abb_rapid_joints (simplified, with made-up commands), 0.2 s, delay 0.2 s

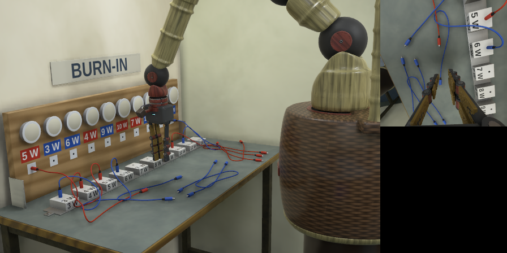R joints 13 45 9 101 -6 25 114, 596 -138 884, -2 -4 -100, 86 -51 1, 26. Torso joints 335. Base. Camera 238 1284 1309, 17 -96 -22, -98 -17 -3
MoveAbsJ [12.6,45.3,9.0,100.5,-6.1,25.4,113.9], v10, fine, tool0;
g_MoveTo 26.1;
Set_torso [335.5];
Set_base [0.0,0.0,0.0];

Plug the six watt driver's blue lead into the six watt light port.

MoveAbsJ [15.3,47.7,12.3,100.7,-15.7,20.9,125.0], v150, fine, tool0;
